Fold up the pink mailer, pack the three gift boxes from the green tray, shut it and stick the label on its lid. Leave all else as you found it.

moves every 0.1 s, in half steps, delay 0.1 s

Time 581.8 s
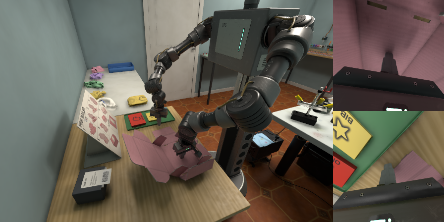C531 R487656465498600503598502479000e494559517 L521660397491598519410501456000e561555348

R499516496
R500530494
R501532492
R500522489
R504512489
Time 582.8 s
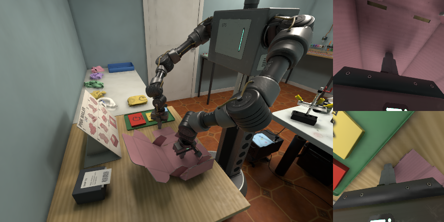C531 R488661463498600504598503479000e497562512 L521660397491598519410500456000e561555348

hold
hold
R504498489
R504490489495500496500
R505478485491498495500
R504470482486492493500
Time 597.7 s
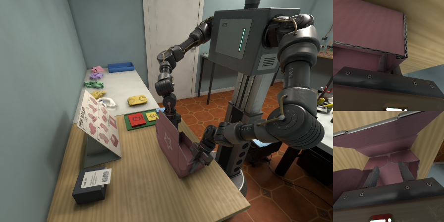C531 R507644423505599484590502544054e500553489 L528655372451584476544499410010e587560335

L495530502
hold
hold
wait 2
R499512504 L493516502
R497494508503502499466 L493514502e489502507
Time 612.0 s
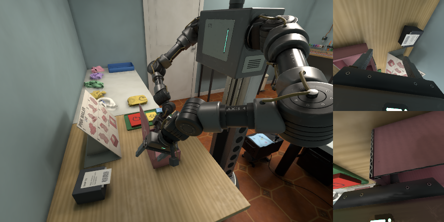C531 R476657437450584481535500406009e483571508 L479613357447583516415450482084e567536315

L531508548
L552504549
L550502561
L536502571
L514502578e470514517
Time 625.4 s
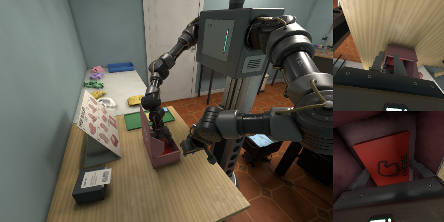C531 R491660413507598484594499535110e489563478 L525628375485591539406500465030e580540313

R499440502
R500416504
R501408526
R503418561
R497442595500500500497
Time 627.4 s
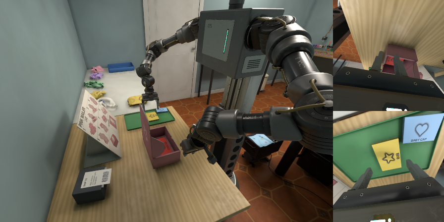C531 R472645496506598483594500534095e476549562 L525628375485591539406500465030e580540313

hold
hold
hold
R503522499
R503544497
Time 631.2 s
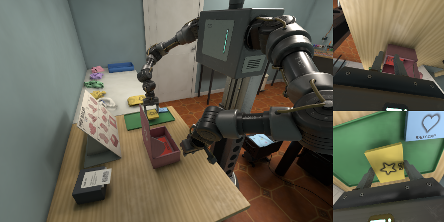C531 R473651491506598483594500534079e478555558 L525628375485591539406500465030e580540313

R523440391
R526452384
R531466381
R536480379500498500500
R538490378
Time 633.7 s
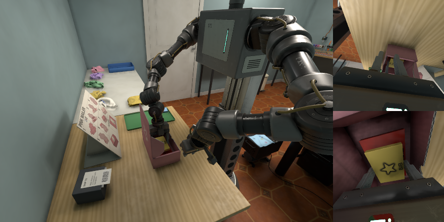C531 R491653412507598484594499535079e485560480 L525628374485591539406500465030e580539313

hold
R500502500
hold
hold
R500500500500500500509
hold
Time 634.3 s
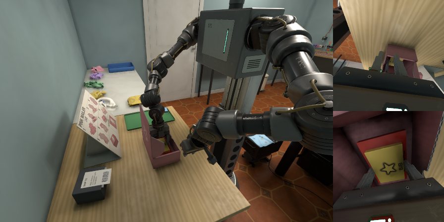C531 R491655412506598483594500535079e487561480 L525628374485591539406500465030e580539313

hold
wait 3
R499496502
R499478502
R499458502
R501434509
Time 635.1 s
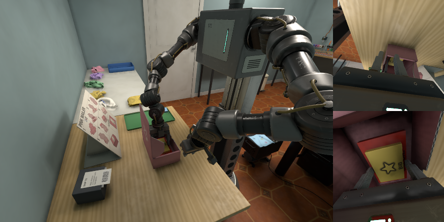C531 R491654413506598483594500535088e486561480 L525628374485591539406500465030e580539313

R502420522500500500510e459464530
R501426556
R498446587
R485470610
R474488618499502497500
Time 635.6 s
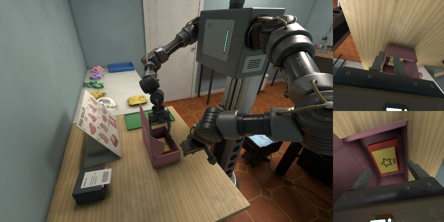C531 R491636423506598483594501535098e476554493 L525629374485591540406500465030e580539313

R466496622
R465500617499500497500
R468500616498500499500
R476502619498502499500e497486625
R486508619498504499500
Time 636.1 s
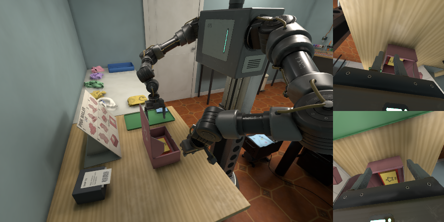C531 R483635453506598482594500534098e470554525 L525628375485591540406500465030e580539313

R496512620499506497500
R508518618501506498500
R517520617500508500500
R524522615500508500500
R527522618500508500500
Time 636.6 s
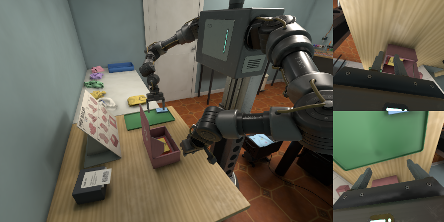C531 R483638485506598480596500529098e475552556 L525628375485591539406500465030e580539313

R528522617500508500500
R526522616500508500500e558472598
R521518595500506500500e547470575
R516514568500506500500
R510508536
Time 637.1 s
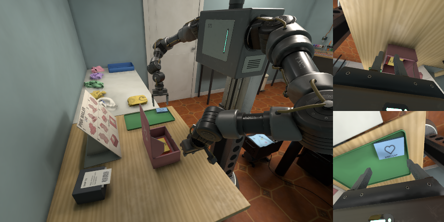C531 R489643514504598480598500522098e490546583 L525628375485591539406500465030e580539313

R502502511
hold
hold
hold
hold
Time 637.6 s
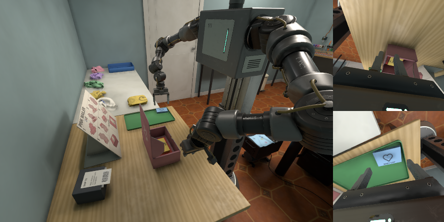C531 R490644518504598480598500521098e492545586 L525628375485591539406500465030e580539313

R501520498510500502500
R501542498520500503500
R499552496518500504500
R499550497512500502500
R502540501
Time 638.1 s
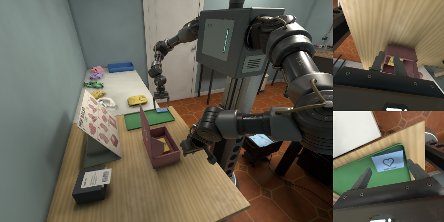C531 R490653518502599490598500521098e490551580 L525628374485591539406500465030e580539313

R503528503
R501516503
hold
hold
R499500497499500502497
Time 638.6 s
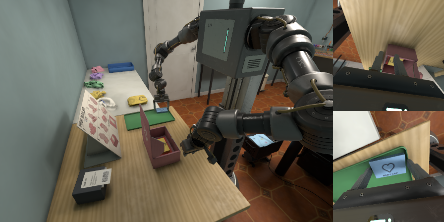C531 R490658518503600492598499521098e490554577 L525628375485591539406500465030e580539313

hold
hold
R500500500500502500497
hold
R500500500499500502497
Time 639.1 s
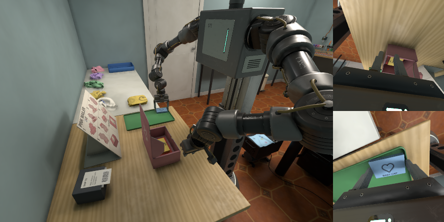C531 R490658518502600492598499520092e490555577 L525628375485591539406500465030e580539313

hold
R500502500500500500497
hold
hold
hold
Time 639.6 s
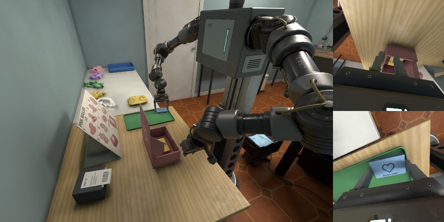C531 R490658518502600492598499520089e490555577 L525628375485591539406500465030e580539313

R500500500
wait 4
R500482500
R498464493
R492452465500496500500
R487452431500494500500
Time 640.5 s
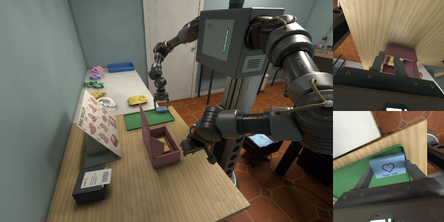C531 R490653517502600492598500520089e489553577 L525628375485591539406500465030e580539313

R480456403500492500500e444504420
R475462389500492500500e440506397
R473466382500492500500
R477468383500492500500
R479468384500490500500e451484378
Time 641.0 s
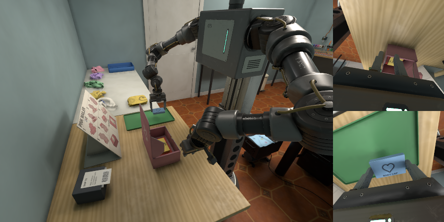C531 R484643490503600491596500527089e477554557 L525628374485591539406500465030e580540313

R483468385500490500500e456474375
R490474383500494500500e465470374
R501482381500496500500e477474372
R513488383500496500500e492486376
R526494384e507496377
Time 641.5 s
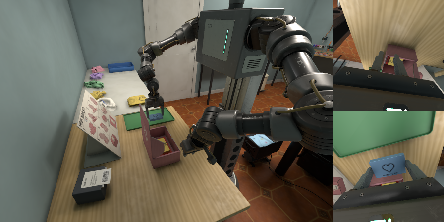C531 R482636459503600492594500533089e467548524 L525628375485591539406500465030e580540313

R534498385500498500500e514488375
R536500383e523488374
R536502383e535496383
R538502386e543502388
R533500405
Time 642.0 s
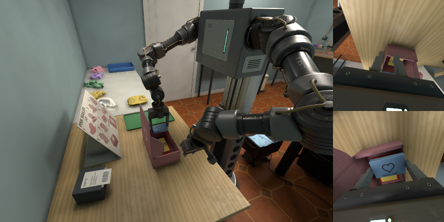C531 R491636429504600492594499534089e472546492 L525628374485591539406500465030e580540313

R522500434
R511500466
hold
hold
hold
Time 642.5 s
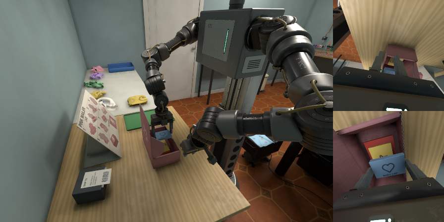C531 R495636417503600492594500534089e479547477 L525628375485591539406500465030e580540313

hold
hold
R490508488
R479520477
R480546480
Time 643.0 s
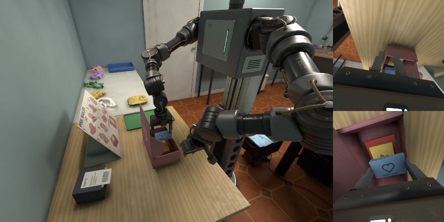C531 R493638415503600492594500534089e479547477 L525628375485591539406500465030e580540313

R488566487
R495560496
R498536499
R499516502
hold
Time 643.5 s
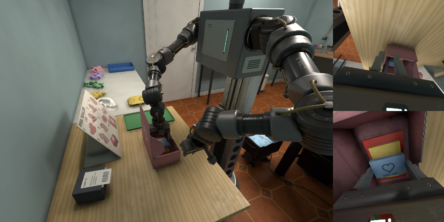C531 R491650413503600492594500534089e485553472 L525628374485591539406500465030e580540313

hold
hold
R500498500500500500513
hold
hold
hold
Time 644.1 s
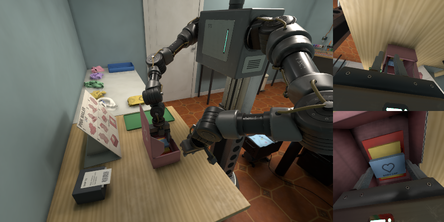C531 R491650413503600492594500534097e486553472 L525628375485591539406500465030e580540313

hold
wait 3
R500488500
R500466500
R501444520
R506430553498500499500e443466562
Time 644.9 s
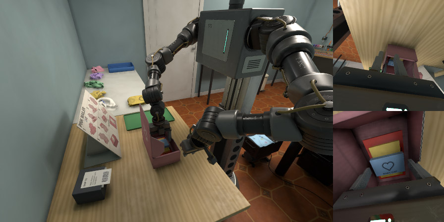C531 R491647413503600492594500534102e484551473 L525628374485591539406500465030e580540313

R501422577485500494497
R492412586462500486500
R482404583444500477500 L494502517
R475396574435500474497 L482506542
R462392558431500473500 L470514576e437528528
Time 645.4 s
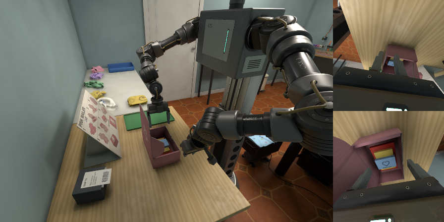C531 R490626430511594469594500534099e467546509 L525629375485591540406500465030e579540313

R444388537429500472497 L457524606
R425390513432500475500 L449530622
R408394494437500479497 L449540628
R409416481450500484500e505492527 L459540606
R422456474474500490497e491492484 L479534563
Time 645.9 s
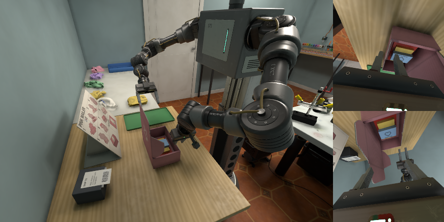C531 R474598438528558423594500534090e470546551 L514635402485591539406500465030e558552327

R448484474491500497500 L494520523
R479496482498500499497 L499508502
hold
R500498500500500500497
hold
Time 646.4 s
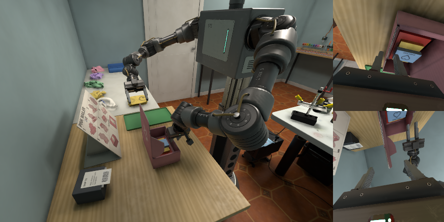C531 R463592433531547417594500535084e468544547 L511640410485591540406500465030e552558333

R499500502500500500497
hold
R503500499500500500497
L501500496
R500500500500500500497
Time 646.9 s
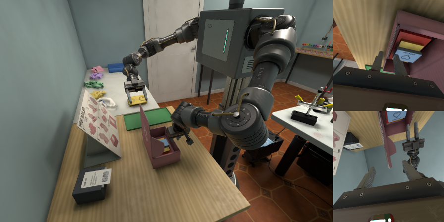C531 R463592433531547417594499535075e469544547 L511640411485591539406500465030e552558333

hold
R500500500500500500497
hold
R500500500500500500497
hold
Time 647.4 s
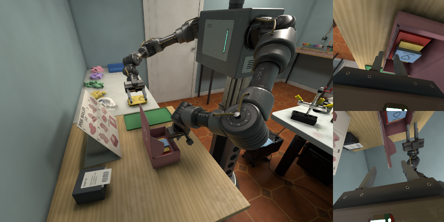C531 R463592433531547417594499535069e468544547 L511640410485591539406500465030e553557333

R500500500500500500497
hold
R500500500500500500497
hold
R502498501500500500497
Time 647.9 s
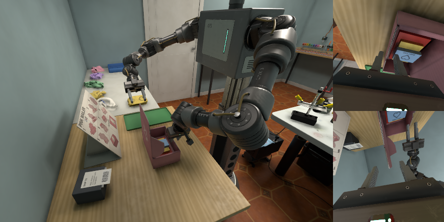C531 R463592433531547417594499535060e468544547 L511640410485591539406500465030e553557333

hold
R500500500499500502497
hold
R500500500500500500497
R503504492500500500493 L500506500
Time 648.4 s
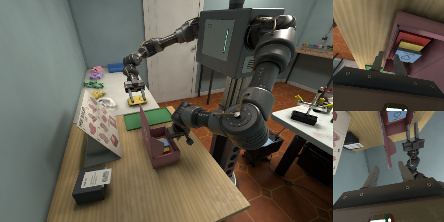C531 R463592433531547417594500535054e469544547 L511640410485591539406500465030e553557333

R508510479500500500493 L500520500
R516520463500500500493 L502534501500500500493
R520528450500500500493 L503542499
R520528452500500500493 L501536498
R514520467500500500493 L500522500500500500493
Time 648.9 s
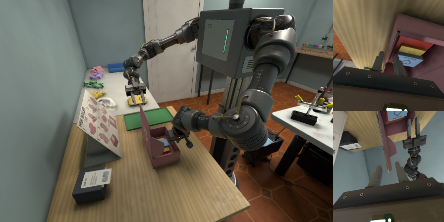C531 R465595427531547417594500535037e468548541 L511646410485591539406500465023e554561335

R506508485499500502493 L499508502
R501502496499500502493 L502502501500500500494
R500500500500500500493 L500500500
R500500500500500500493 L500500500500500500497
R502500501497500508493
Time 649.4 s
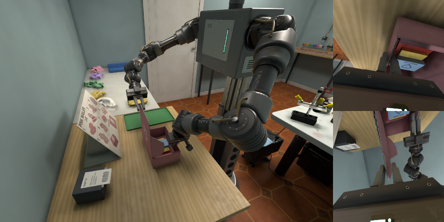C531 R467598422531547417594501535019e469550537 L511649410485591540406500465010e554562336

R506500502492502521494 L500500500500500500497
R511502504487502536496
R516504508481500553497
R516506508477500562497e525526543 L500500500500500500504
R517510506476500566500e530532541
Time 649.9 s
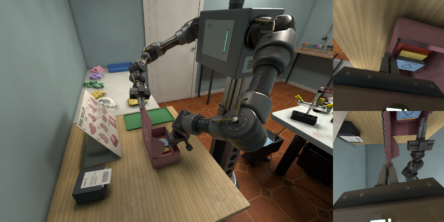C531 R469599423519545413590526534006e471553543 L511649410485591540406500465003e554562336

R513512505473500567500e536540535
R513514505473500567500
R511516506475500568497
R511518504475500568500
R509520503475500568500
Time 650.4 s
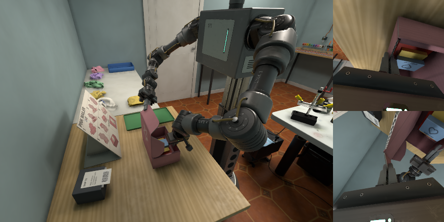C531 R473601424497529404558578522002e481563551 L511650410485591540406500465003e554562336

R506520502473500567504
R504522501475500568500
R502522501476502566500
R498522499476502566500e525538467
R496522499476502566500
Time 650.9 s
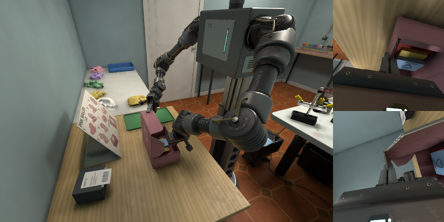C531 R475606425488501401502600501002e492576550 L511649410485590540406500465003e554562336

R494520498479502558500
R496516499483502547500
R498510499490502528500
R498506499495502513500
L502500501
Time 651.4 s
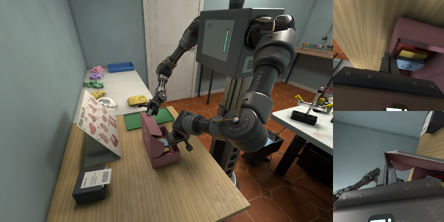C531 R475610425492478403457589484002e496583540 L511649410485590540406500465003e555562335

hold
hold
R500498500506500485533
R501492503512500468500
R503486503518502451500
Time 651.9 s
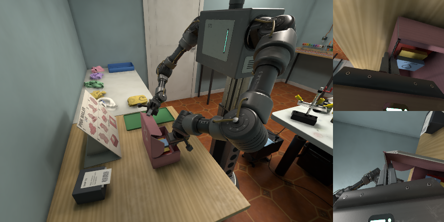C531 R474610424491481402461591486007e496583540 L511650410485590540406500465003e555563335

R504482508522500440500
R503478514523500436500
R502476522524500434500e469450550
R501470537524500434500
R498466552525500437525
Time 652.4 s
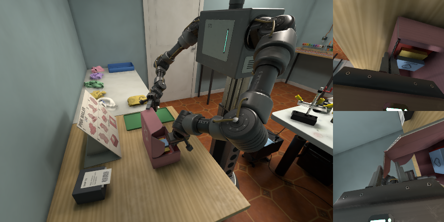C531 R475605428487507401515599505035e491574553 L511650410485590540406500465003e555563336

R484468567530506443500
R464472570534512453500
R437488556543522465500
R412504536553530477500
R402510524559534485500
